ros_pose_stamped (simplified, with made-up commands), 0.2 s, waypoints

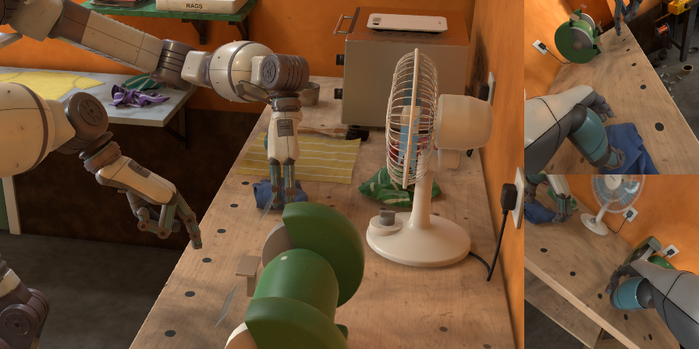R 568 -262 952, 0 -9 -100, 100 9 0, 0, tips 45 96 117, 40 136 149, 7 50 80. L 732 108 904, -5 15 -99, -29 94 16, 73, tips 21 -11 153, 30 -104 155, 6 -105 155. Base. Camera 971 -1350 1614, -17 89 -42, 98 19 1
right_pose: {position: {x: 0.5679, y: -0.2618, z: 0.9519}, orientation: {x: 0.673, y: 0.738, z: -0.031, w: 0.031}}
right_gripper: {position: 0.0000}
right_thumb: {thumb_x: 0.0446, thumb_y: 0.0959, thumb_z: 0.1175}
right_index: {index_x: 0.0400, index_y: 0.1362, index_z: 0.1493}
right_middle: {middle_x: 0.0074, middle_y: 0.0496, middle_z: 0.0803}
left_pose: {position: {x: 0.7316, y: 0.1081, z: 0.9037}, orientation: {x: 0.149, y: -0.986, z: -0.079, w: 0.011}}
left_gripper: {position: 0.0729}
left_thumb: {thumb_x: 0.0214, thumb_y: -0.0113, thumb_z: 0.1534}
left_index: {index_x: 0.0300, index_y: -0.1044, index_z: 0.1547}
left_middle: {middle_x: 0.0059, middle_y: -0.1048, middle_z: 0.1545}
base: {forward: 0.0000, left: 0.0000, turn_left: 0.000}

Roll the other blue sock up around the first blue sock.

right_pose: {position: {x: 0.5680, y: -0.2615, z: 0.9520}, orientation: {x: 0.673, y: 0.738, z: -0.031, w: 0.031}}
right_thumb: {thumb_x: 0.0442, thumb_y: 0.0958, thumb_z: 0.1180}
right_index: {index_x: 0.0400, index_y: 0.1364, index_z: 0.1492}
right_middle: {middle_x: 0.0074, middle_y: 0.0496, middle_z: 0.0807}
left_pose: {position: {x: 0.7328, y: 0.1048, z: 0.8888}, orientation: {x: 0.148, y: -0.984, z: -0.097, w: 0.015}}
left_gripper: {position: 0.0734}
left_thumb: {thumb_x: 0.0214, thumb_y: -0.0110, thumb_z: 0.1534}
left_index: {index_x: 0.0299, index_y: -0.1046, index_z: 0.1547}
left_middle: {middle_x: 0.0059, middle_y: -0.1050, middle_z: 0.1546}
base: {forward: 0.0001, left: -0.0001, turn_left: 0.000}
